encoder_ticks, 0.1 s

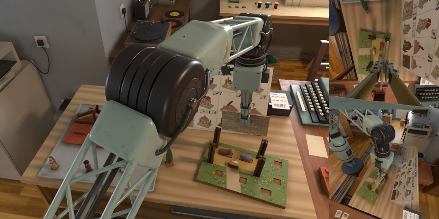R joints 25 49 57 -7 72 79, 917 -447 213, -2 -11 -99, 98 -20 0, 5. Torso joints 17. Base. Camera 185 -286 888, 73 13 -67, 16 -99 -2
2327,2606,2699,1970,2872,2947,5,17,0,0,2048

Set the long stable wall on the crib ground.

2324,2608,2702,1963,2868,2958,0,17,0,0,2048
